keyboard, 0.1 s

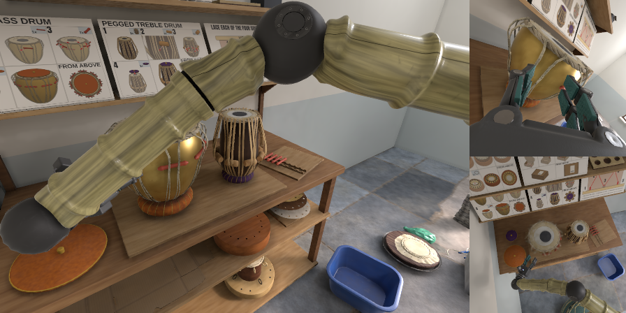R -276 307 506, 13 17 98, 95 -32 -7, 56. Base. Camera 581, 0 46 89, 100 -1 0

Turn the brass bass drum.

> a7 r1 w2 k2 e3 j5
